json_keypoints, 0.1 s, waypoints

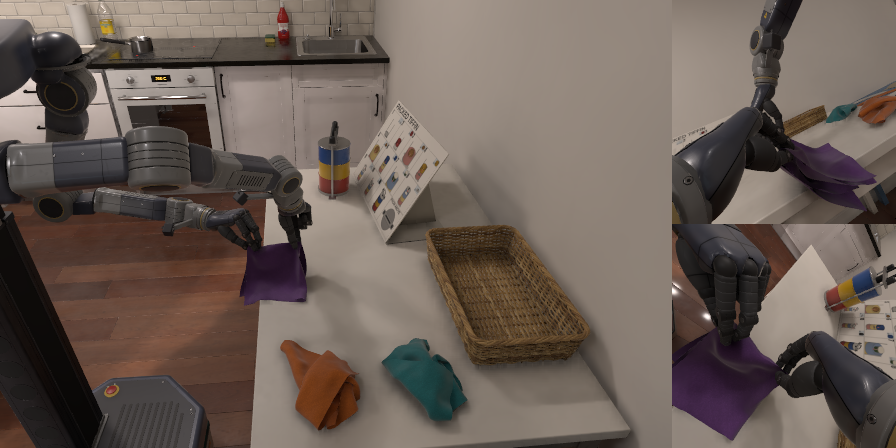R 579 64 926, 16 -20 -97, 0 98 -21, 0, tips 17 43 123, 23 58 125, 6 57 125, -10 43 56, -22 41 51. L 477 66 922, 66 -44 -61, -62 14 -77, 0, tips 14 -39 125, 22 -49 125, 7 -50 126, -10 -43 56, -22 -42 51. Base. Camera 604 -872 1604, 7 83 -55, 100 -8 0
{"right": {"points": [560.0, 88.1, 1042.2, 578.7, 53.8, 928.3, 578.7, 73.4, 924.2], "thumb": [16.6, 42.8, 122.5], "index": [23.4, 57.7, 125.1], "middle": [6.4, 56.8, 124.7], "ring": [-10.0, 42.6, 56.3], "little": [-21.7, 41.5, 51.2]}, "left": {"points": [397.8, 118.9, 994.6, 470.7, 67.2, 913.8, 483.1, 64.5, 929.2], "thumb": [14.3, -38.6, 125.1], "index": [22.4, -49.4, 125.4], "middle": [6.8, -50.4, 125.7], "ring": [-10.4, -42.7, 56.0], "little": [-22.1, -42.0, 51.0]}, "base": [0.0, 0.0, 0.000]}

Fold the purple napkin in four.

{"right": {"points": [559.8, 98.1, 1031.4, 579.0, 63.8, 917.6, 579.1, 83.4, 913.5], "thumb": [17.6, 56.3, 117.1], "index": [22.2, 49.1, 121.8], "middle": [5.4, 50.4, 121.2], "ring": [-10.2, 42.8, 56.1], "little": [-21.1, 40.7, 51.9]}, "left": {"points": [396.4, 131.7, 981.2, 471.0, 77.9, 903.5, 483.2, 75.8, 919.2], "thumb": [17.0, -63.2, 115.0], "index": [20.0, -38.0, 120.5], "middle": [5.5, -39.1, 119.6], "ring": [-10.6, -43.0, 55.8], "little": [-21.6, -42.1, 51.0]}, "base": [-0.2, 0.0, 0.000]}
